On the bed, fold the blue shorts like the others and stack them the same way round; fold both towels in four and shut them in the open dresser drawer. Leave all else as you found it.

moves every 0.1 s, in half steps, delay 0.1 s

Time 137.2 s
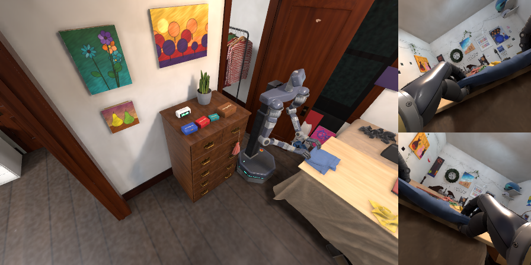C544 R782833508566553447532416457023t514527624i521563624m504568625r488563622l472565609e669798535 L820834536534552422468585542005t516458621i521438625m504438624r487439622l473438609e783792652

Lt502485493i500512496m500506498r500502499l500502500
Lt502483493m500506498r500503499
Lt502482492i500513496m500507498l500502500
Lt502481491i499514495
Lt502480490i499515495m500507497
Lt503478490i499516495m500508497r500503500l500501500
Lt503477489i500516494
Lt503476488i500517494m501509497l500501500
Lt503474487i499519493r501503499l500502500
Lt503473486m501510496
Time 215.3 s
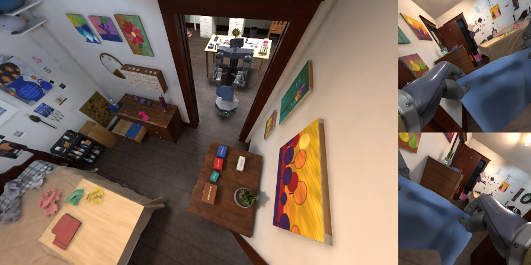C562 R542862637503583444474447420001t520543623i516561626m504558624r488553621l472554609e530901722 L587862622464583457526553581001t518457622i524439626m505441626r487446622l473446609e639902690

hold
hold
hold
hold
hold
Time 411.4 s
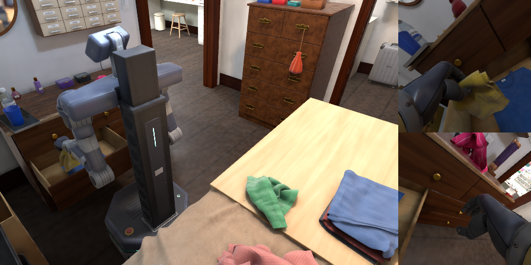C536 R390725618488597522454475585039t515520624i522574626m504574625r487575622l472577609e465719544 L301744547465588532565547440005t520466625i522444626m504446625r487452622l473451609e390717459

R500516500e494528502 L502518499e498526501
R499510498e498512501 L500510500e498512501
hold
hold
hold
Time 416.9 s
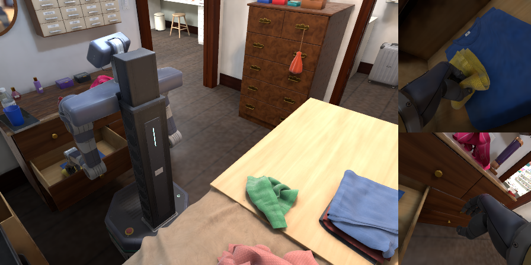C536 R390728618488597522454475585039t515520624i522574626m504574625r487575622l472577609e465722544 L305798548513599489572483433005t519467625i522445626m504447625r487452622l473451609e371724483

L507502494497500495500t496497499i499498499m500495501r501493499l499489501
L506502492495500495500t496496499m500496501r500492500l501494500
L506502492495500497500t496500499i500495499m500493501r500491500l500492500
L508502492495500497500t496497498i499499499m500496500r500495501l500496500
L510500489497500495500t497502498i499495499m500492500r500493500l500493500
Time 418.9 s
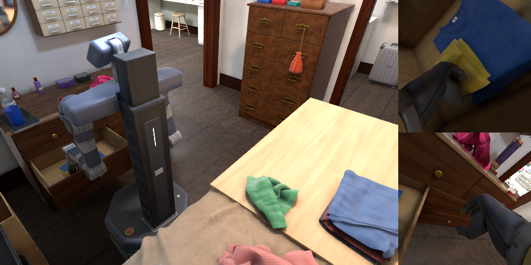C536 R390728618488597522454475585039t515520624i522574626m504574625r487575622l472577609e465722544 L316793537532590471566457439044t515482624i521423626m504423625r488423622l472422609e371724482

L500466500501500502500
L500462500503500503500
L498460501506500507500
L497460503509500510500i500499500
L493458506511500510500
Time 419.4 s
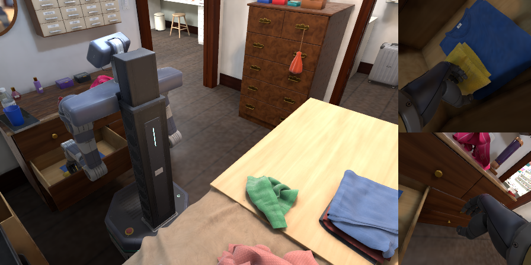C536 R390728618488597522454474585039t515520624i522574626m504574625r487575622l472577609e465722544 L315783537528592474568462438043t515482624i521424625m504424625r488423622l472422609e374724479

L488454511511500510500
L485452514509500512500
L484452517509500512500
L488466509506500507500
L495486503
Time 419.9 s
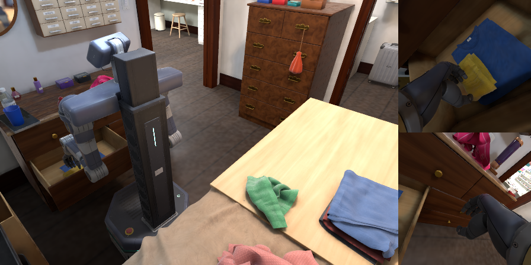C536 R390728618488597522454475585039t515520624i522574626m504574625r487575622l472577609e465722544 L311771541518597483571475435043t515482624i521423625m504424625r488423622l472422609e374724479

hold
hold
hold
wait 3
L500502500
hold
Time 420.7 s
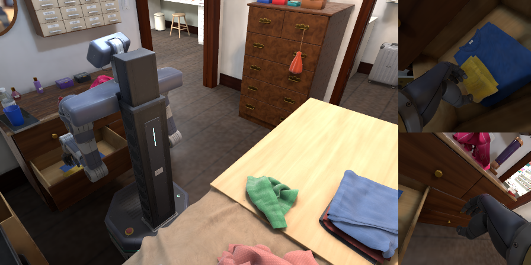C536 R390728618488597522454474585039t515520624i522574626m504574625r487575622l472577609e465722544 L311770542518597483571475435043t515482624i521423625m504424625r488423622l472422609e374724479

hold
hold
L499474498505502503500i500501500
L500446500508502506500t500499500r500501500l500501500
L499426502509502510500m500501500
L498416507509502512500r500502500
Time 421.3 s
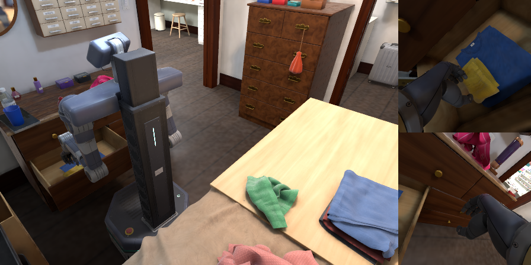C536 R390728618488597522454475585039t515520624i522574626m504574625r487575622l472577609e465722544 L311765542516598486571478433043t515482624i521424625m504424625r488423622l472422609e375724478

L497406511511502512500t500495500i499503500m500502500l500501500
L496402517514504513500t500498500i500502500r500502500l500502500
L498404525514504513500t500495499i500503499m500502499
L503410534514504513500t500501500i500501500m500501500
L508420547514504513500t500501500m500501500r500501500
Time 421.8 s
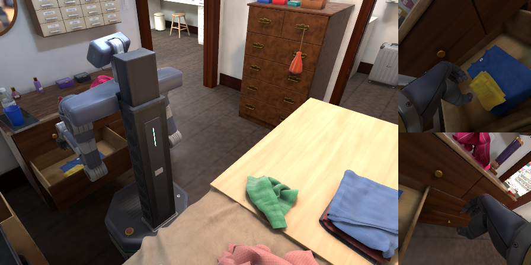C536 R390728618488597522454474585039t515520624i522574626m504574625r487575622l472577609e465722544 L309737548502600498571497430035t515477624i521427625m504427625r488426622l472424609e371724482

L510432555514504513500i500499500m500499500l500501500
L512446553511502510500t500495500i500502500m500501500
L511460543508502506500t500500501i500501500
L508478523t500501500
L502494506501500502500
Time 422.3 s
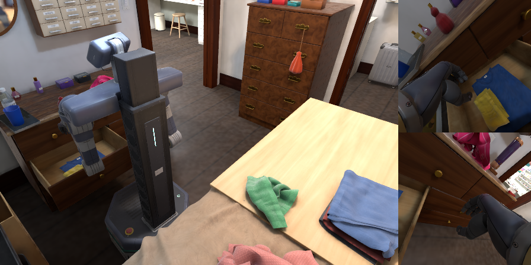C536 R390728618488597522454475585039t515520624i522574626m504574625r487575622l472577609e465722544 L312722561493599508569510428034t515477625i521428625m504428625r488427622l473425609e366723489

L500500500
hold
hold
R500496500 L502494499
R500488500e498490501 L501488498e502490499
R501480498e502478499 L499480498e502480499
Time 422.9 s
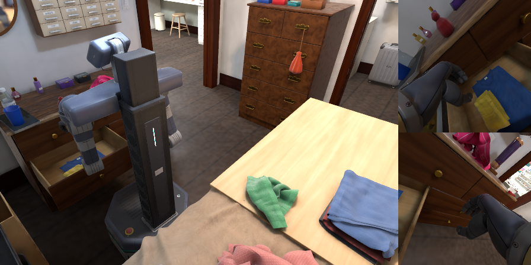C536 R390728618488597522454475585039t515520624i522574626m504574625r487575622l472577609e464722544 L312722561493599508569511428036t515479624i521428625m504428625r488427622l473425609e366723490

R501472498e502472499 L500474500e501472498
R501466498e500466500 L502468499e500468500
R500460500e498462501 L502460499e500462500
R500454500e496460501 L501452498e499458502
R500448500e492460502 L499448498e496456507
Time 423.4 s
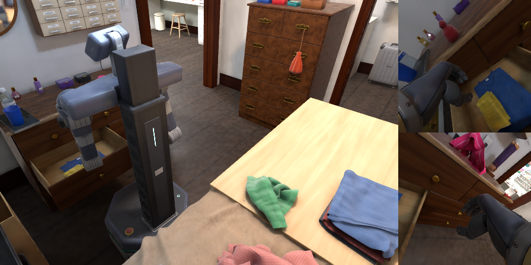C536 R390718618488597522454475585039t515520624i522574626m504574625r487575622l472577609e464712544 L312712561493599508569511428036t515479624i521428625m504428625r488427622l473425609e366713490

R501452498e494460502 L500452500e497458505
R501456498e498460501 L502456499e499460502
R502458499e499460502 L501458498e500460500
R500458500e498460501 L501458498e500460500
R499462498e502460499 L500462500e501460498
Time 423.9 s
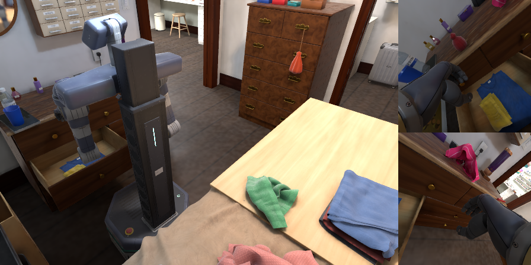C536 R390705618488597522454475585039t515520624i522574626m504574625r487575622l472577609e463701544 L312699561493599508569511428036t515479624i521428625m504428625r488427622l473425609e366701491

R502460499e502460499 L500460500e501460498
R502458499e500460500 L501458498e500460500
R501458498e500460500 L501458498e500460500
R501458498e498460501 L502458499e500460500
R502458499e498460501 L500460500e500460500
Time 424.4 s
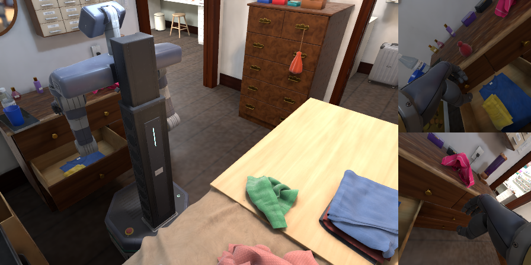C536 R390694618488597522454475585039t515520624i522574626m504574625r487575622l472577609e464690544 L312688561493599508569511428036t515479624i521428625m504428625r488427622l473425609e366690491

R500460500e500460500 L500460500e502460499
R499458498e498460501 L501458498e500460500
R501460498e500460500 L501458498e499460498
R501460498e500460500 L499460498e501460498
R502458499e498460501 L502458499e500460500
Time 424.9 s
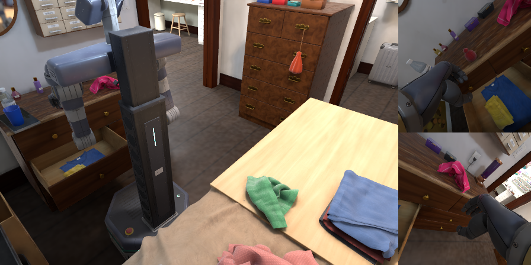C536 R390683618488597522454475585039t515520624i522574626m504574625r487575622l472577609e464678544 L312677561493599508569511428036t515479624i521428625m504428625r488427622l473425609e366679491

R502458499e498460501 L502460499e500460500
R499462498e500460500 L499462498e501460498
R499460498e500460500 L501460498e502460499
R502458499e498460501 L502456499e501460502
R502456499e498460501 L502456499e498460501
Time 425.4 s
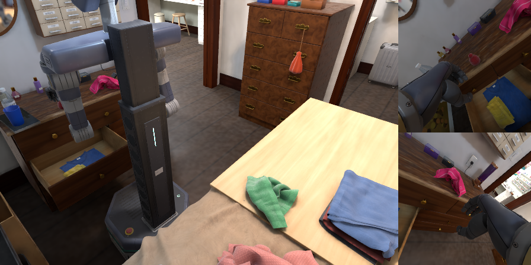C536 R390672618488597522454475585039t515520624i522574626m504574625r487575622l472577609e463667544 L312666561493599508569511428036t515479624i521428625m504428625r488427622l473425609e366667491

R501458498e500460500 L499458498e500460500
R499460498e500460500 L499460498e502460499
R501460498e500460500 L502458499e500460500
R501460498e500460500 L501460498e499460498
R502458499e500460500 L501460498e499460498
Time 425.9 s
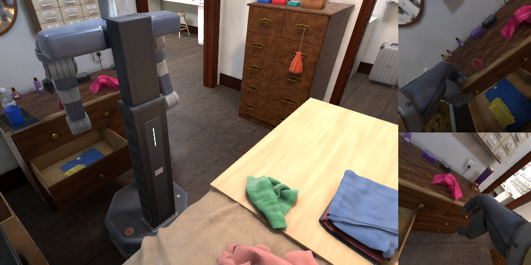C536 R390660618488597522454475585039t515520624i522574626m504574625r487575622l472577609e464656544 L312654561493599508569511428036t515479624i521428625m504428625r488427622l473425609e366656491

R502458499e498460501 L502460499e502460499
R499460498e498460501 L502458499e500460500
R499460498e500460500 L501460498e500460500
R501464498e504458499 L499464498e503460497
R502470499e508458498 L502470499e506462492
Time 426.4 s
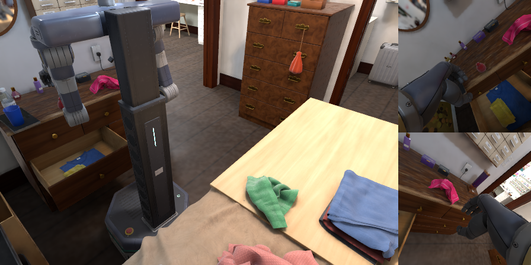C536 R390649618488597522454474585039t515520624i522574626m504574625r487575622l472577609e464644544 L312643561493599508569511428036t515479624i521428625m504428625r488427622l473425609e366645490

R502478499e506470498 L501478498e502472493
R501486498e500484500 L501486498e499486498
Re498496501 Le501496502
L500496500
hold
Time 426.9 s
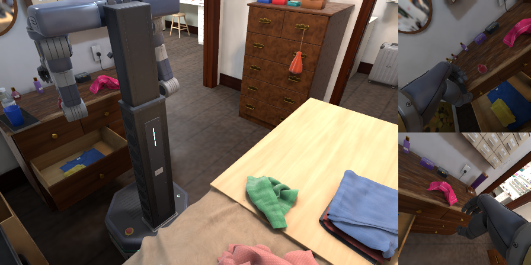C536 R390646618488597522454475585039t515520624i522574626m504574625r487575622l472577609e465640544 L312640561493599508569511428036t515479624i521428625m504428625r488427622l473425609e367641489

hold
hold
hold
B500500497
B500499493
B500499489
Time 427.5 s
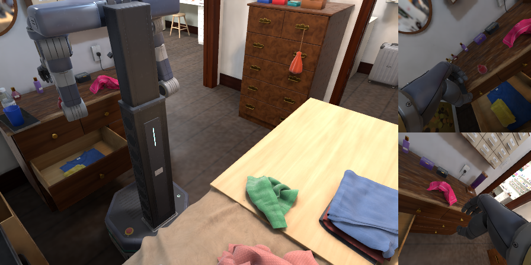C536 R391645618488597523454474585039t515520624i522574626m504574625r487575622l472577609e465640544 L312640562493599508568511427036t515479624i521428625m504428625r488427622l473425609e367641490

B500499485
B499498481
B499498477
B499498474
B500497470
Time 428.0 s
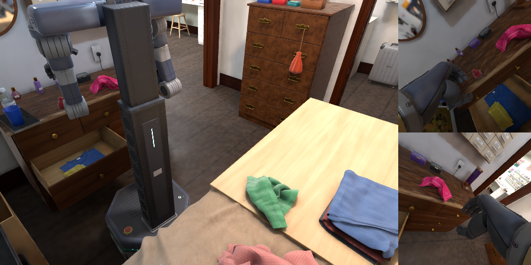C536 R401645621490597523461474589039t515520624i522574626m504574625r487575622l472577609e470640541 L318639572493599508562511422036t515479624i521428625m504428625r488427622l473425609e367641495

B500497466
B499497463
B499496459
B499496456
B499496453
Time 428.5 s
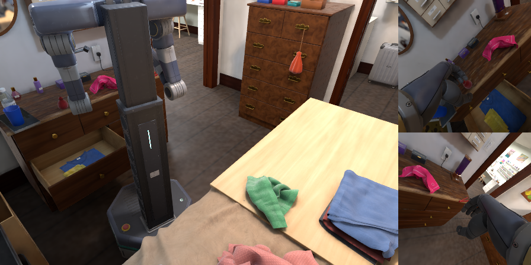C536 R421645624493597525475474593039t515520624i522574626m504574625r487575622l472577609e477640535 L332639588495599509550511414036t515479624i521428625m504428625r488427622l473425609e368641505

B498496449
B499495446
L501498498 B499495443
B499495441
B498495438
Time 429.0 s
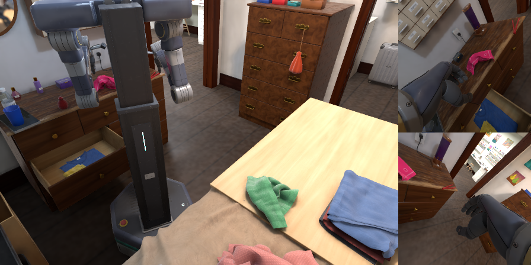C536 R447645624498597525493475596039t515520624i522574626m504574625r487575622l472577609e484640527 L352640605496599510533511406036t515479624i521428625m504428625r488427622l473425609e372641515

B498494435
B498494432
B498494430
B498494428
B498493426
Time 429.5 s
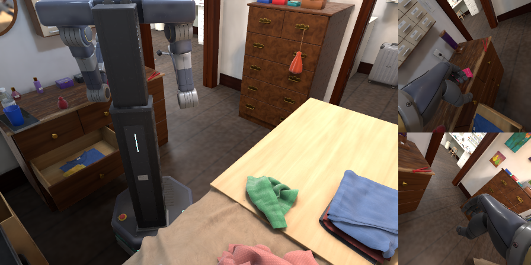C536 R484645614505597525521475594039t515520624i522574626m504574625r487575622l472577609e492640509 L388639623499599511505511401036t515479624i521428625m504428625r488427622l473425609e383641532

B498493424
B498493423
B498494421
R499498498 B498493419
B498493418
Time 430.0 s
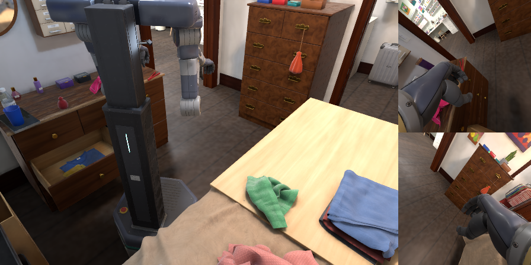C536 R519645592513597522548475584039t515520624i522574626m504574625r487575622l472577609e495640490 L430639630503599510475511404036t515479624i521428625m504428625r488427622l473425609e398641545

B498493417
B498493416
B498493415
B498493415
B498492414
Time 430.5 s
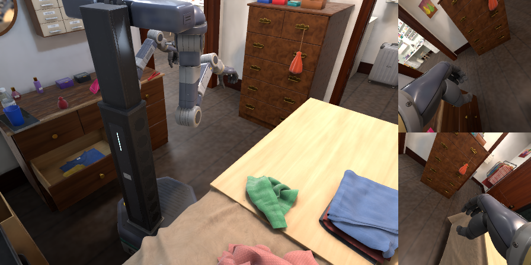C536 R547645559519597517572475564039t515520624i522574626m504574625r487575622l472577609e492640470 L475639623506599509445511417036t515479624i521428625m504428625r488427622l473425609e417641553

B498492414
B497493414
B497493414
B498492415
B498492415
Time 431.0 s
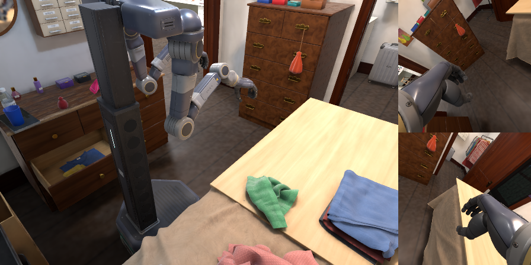C536 R564645517524597510589474537039t515520624i522574626m504574625r487575622l472577609e482640451 L516639601508599506421511440036t515479624i521428625m504428625r488427622l473425609e439641554

B498493416
B498493417
B498493418
B497493419
B497493420
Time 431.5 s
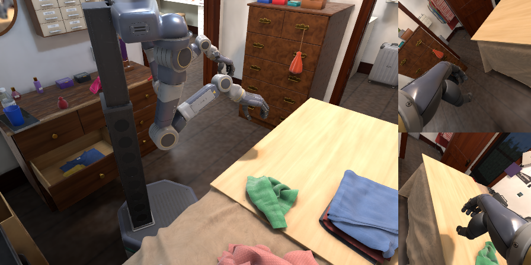C536 R566645474525597502596475507039t515520624i522574626m504574625r487575622l472577609e467640437 L547639569510599503406511468036t515479624i521428625m504428625r488427622l473425609e459641549

B498493421
B499494423
B498494425
B498494428
B498494430
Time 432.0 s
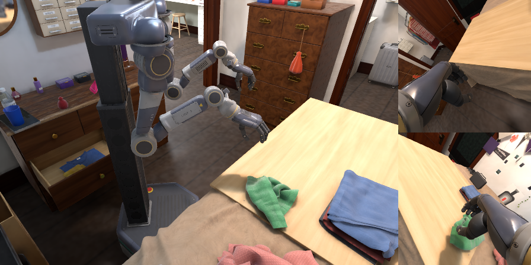C536 R555645436525597494594475478039t515520624i522574626m504574625r487575622l472577609e450640429 L566640532510599500401510497036t515479624i521428625m504428625r488427622l473425609e475641538

B498494432
B498494434
B499494436
B499495439
B499495442
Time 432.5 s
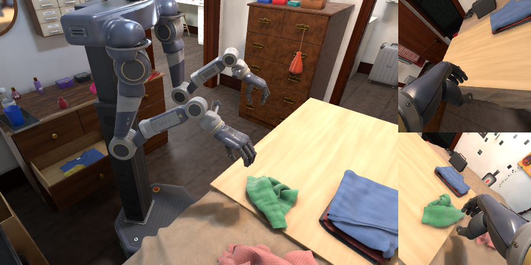C536 R538645406523597488586475455039t515520624i522574626m504574625r487575622l472577609e434640426 L572639497510599498403511522036t515479624i521428625m504428625r488427622l473425609e486641526

B499495446
B499495449
B498496451
B499496454
B499497458
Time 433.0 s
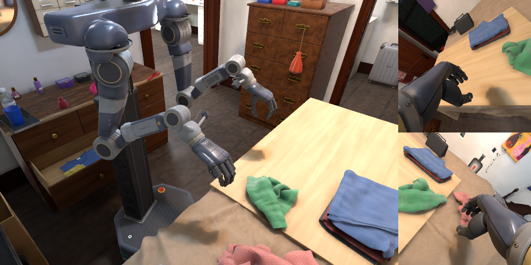C536 R521645389520597484576475441039t515520624i522574626m504574625r487575622l472577609e424640427 L571639471510599496408511539036t515479624i521428625m504428625r488427622l473425609e491641517

B499497462
B499497465
B500497469
B500497473
B499498476
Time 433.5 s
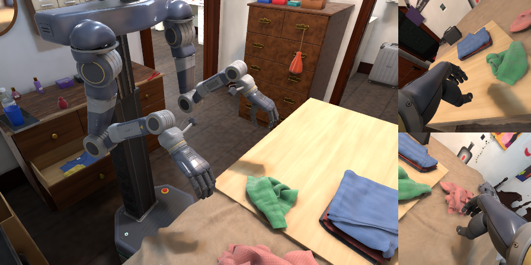C536 R505645377518597482567474430039t515520624i522574626m504574625r487575622l472577609e414640429 L567639451509599495415511552036t515479624i521428625m504428625r488427622l473425609e495641506

B499498480
B500499484
B500499488
B500499491
B500499495
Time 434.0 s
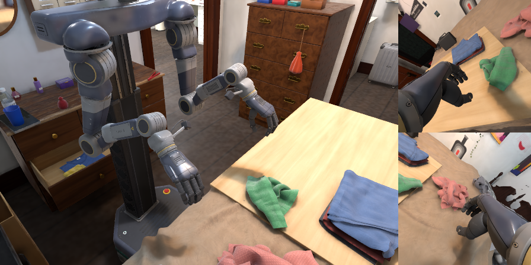C536 R499645373516597481563475426039t515520624i522574626m504574625r487575622l472577609e410640430 L564639444509599494418511557036t515479624i521428625m504428625r488427622l473425609e496641503

hold
hold
hold
B500500497
B500500488
B501500474
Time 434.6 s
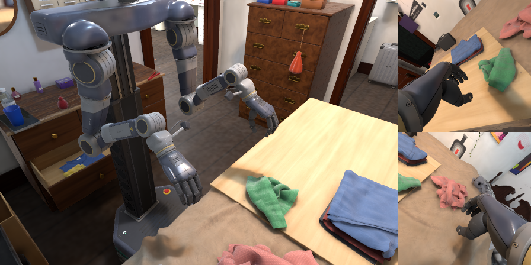C536 R498645372516597480562474426039t515520624i522574626m504574625r487575622l472577609e410640430 L564639442509599494419511557036t515479624i521428625m504428625r488427622l473425609e496641502

B502500460
B502500448
B502499439
B503499433
B503500429
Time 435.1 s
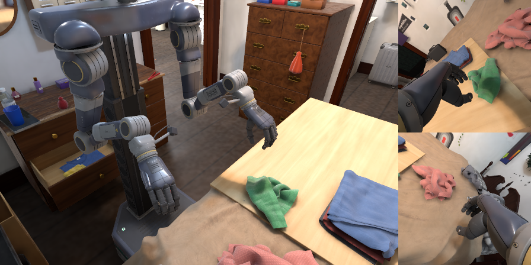C536 R477645363512597478547475415039t515520624i522574626m504574625r487575622l472577609e401640437 L555640419507599492431511571036t515479624i521428625m504428625r488427622l473425609e500641489

B503500428
B503499431
B502499437
B502500445
B502500456
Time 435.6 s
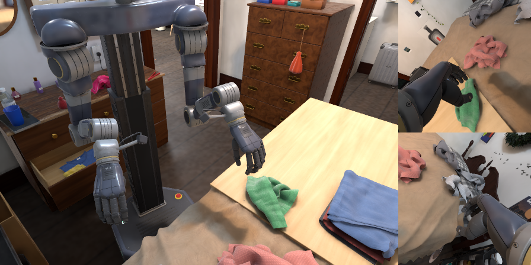C536 R446645356506597475524475406039t515520624i522574626m504574625r487575622l472577609e392640447 L537640391505599491452511587036t515479624i521428625m504428625r488427622l473425609e501641473

B501500469
B500500483
hold
hold
hold
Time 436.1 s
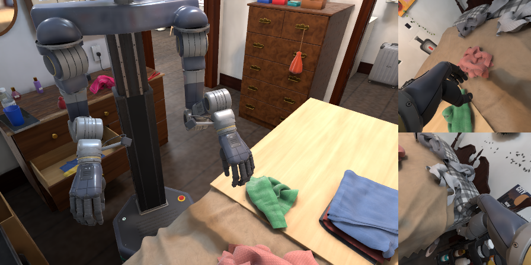C536 R437645356504597475516474405039t515520624i522574626m504574625r487575622l472577609e391640450 L529639383505599490459511591036t515479624i521428625m504428625r488427622l473425609e501641469

hold
hold
L517500502502494501500
L536504503505490505500
L552508503508486508500
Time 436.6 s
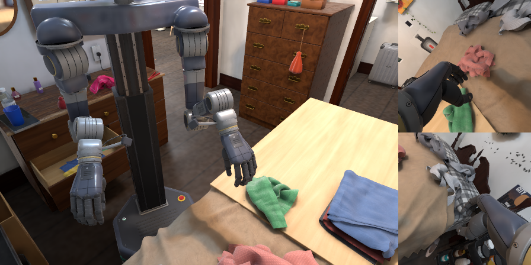C536 R437645356504597475516474405039t515520624i522574626m504574625r487575622l472577609e391640450 L533640383503600492455508589036t515479624i521428625m504428625r488427622l473425609e502640467

L563512502511482510500
L568518501513478509500
L574524499515476509500
L578530496515474511500
L579534492515474511500
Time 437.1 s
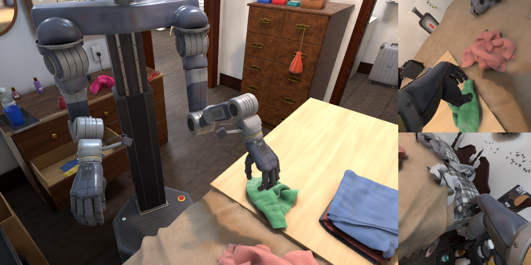C536 R437645356504597475516474405039t515520624i522574626m504574625r487575622l472577609e391640450 L553646383493600505437492578036t515479624i521428625m504428625r488427622l473425609e508637456

L576536489515474511500
L573540487516474512500
L566544483516476514500
L561546482514480515500
L553546482512482515500
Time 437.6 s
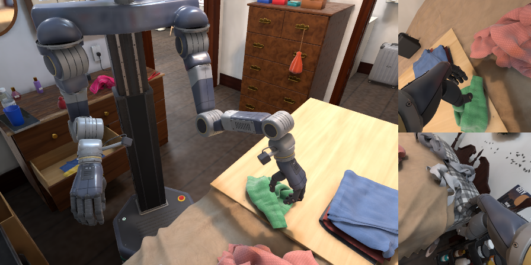C536 R437645356504597475516474405039t515520624i522574626m504574625r487575622l472577609e391640450 L572658379477596517424471559036t515479624i521428625m504428625r488427622l473425609e518628442

L543546483510484514500
L533542485509488510500
L526534489506492509500
L513518495
L502504499500498500500
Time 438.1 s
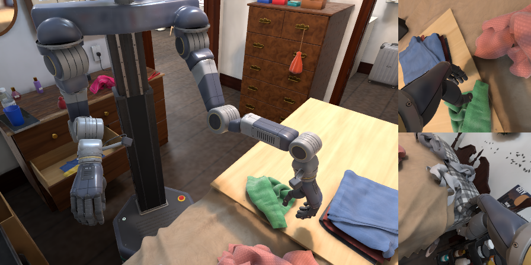C536 R437645356504597475516474405039t515520624i522574626m504574625r487575622l472577609e390640450 L580668375465591522423459548036t515479624i521428625m504428625r488427622l473425609e526620436

hold
hold
hold
hold
L499496502
hold
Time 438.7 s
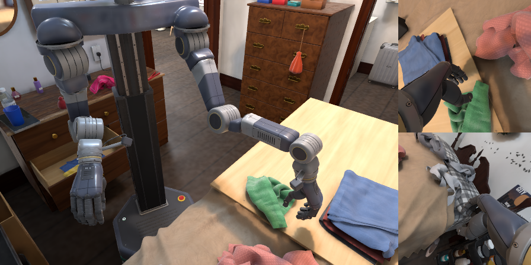C536 R437645356504597475516475405039t515520624i522574626m504574625r487575622l472577609e390640450 L580668375466591521422459548036t515479624i521428625m504428625r488427622l473425609e526619436

hold
hold
L496502499501504502500t500501500i500499500m500499500r500499500l500499500
L493504498501506502500t500502500i500497500m500497500r500498500l500498500
L493506498502508501500
L493508496503512503500t500503500i500496500m500497500r500497500l500497500
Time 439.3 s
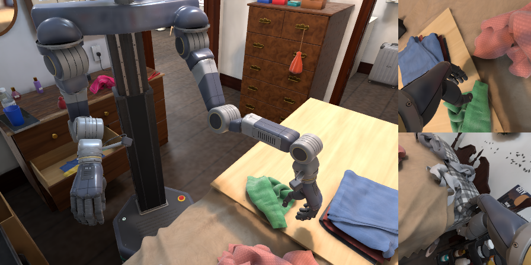C536 R437645356504597475516474405039t515520624i522574626m504574625r487575622l472577609e390640450 L579668375465591522424459550038t515480624i521427625m504427625r488426622l473424609e526619435

L492512494503514505500m500498500
L493516496503514505500t500504500i500497500m500497500r500496500l500496500
L493520496503514503500i500498500
L493520496503514503500i500498500m500498500
L495522497501514504500
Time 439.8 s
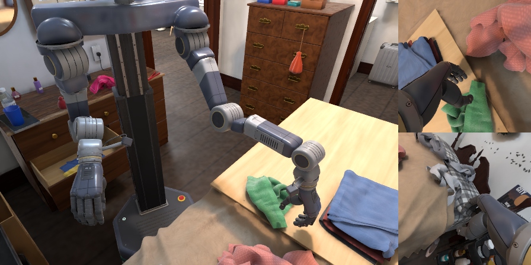C536 R437645356504597475516474405039t515520624i522574626m504574625r487575622l472577609e390640450 L577673373465588531433453558047t515484624i521422625m504422625r488421622l473419609e529615433

L496520499501512502500t500501500i500499500m500499500l500499500
L496520499500510500500
L498516499500508500500
L498508501
hold
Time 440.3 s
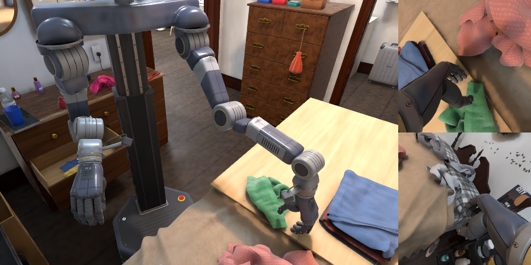C536 R437645356504597475516474405039t515520624i522574626m504574625r487575622l472577609e390640450 L577678373467587535440452564049t515485624i521421625m504421625r488421622l473418609e530614432

L499498502500500500500
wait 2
L498498501
L498502501
L498506501
L499508502
